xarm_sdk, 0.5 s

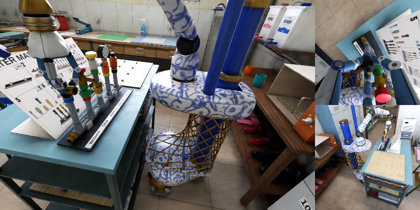R 422 418 1016, -1 1 -100, 46 -89 -1, 24, tips 0 -19 146, 18 10 147, -17 11 146. Base. Camera 98 754 1235, 9 -81 -58, -99 -16 6
arm.set_servo_cartesian([422.3, 418.3, 1016.3, -179.5, 0.2, 27.2])
arm.set_gripper_position(144)
arm.move_thumb(0.0, -19.3, 145.5)
arm.move_index(17.5, 10.4, 146.6)
arm.move_middle(-17.5, 10.6, 145.7)
base.move(0.0, 0.0, 0.0)

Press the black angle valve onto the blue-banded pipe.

arm.set_servo_cartesian([419.9, 418.0, 1003.6, -180.0, 0.5, 27.4])
arm.set_gripper_position(57)
arm.move_thumb(0.0, 1.5, 135.7)
arm.move_index(-8.6, -4.8, 129.5)
arm.move_middle(8.4, -4.7, 129.8)
